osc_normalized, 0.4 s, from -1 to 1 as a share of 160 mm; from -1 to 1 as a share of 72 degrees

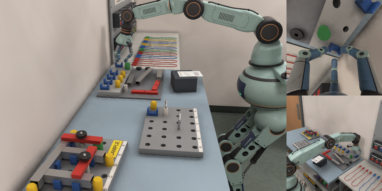R 733 -86 926, 22 1 -98, 98 1 22, 37, tips 0 -27 146, 23 14 146, -23 14 146. Base. Camera 433 1397 1370, 10 -91 -41, -99 -11 0

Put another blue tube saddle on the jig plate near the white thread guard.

[0.000, -0.001, -0.093, 0.000, 0.000, -0.007, 0.59, 0.000, 0.024, -0.007, -0.033, -0.025, -0.009, 0.039, -0.021, -0.006, 0.000, 0.000, 0.000]
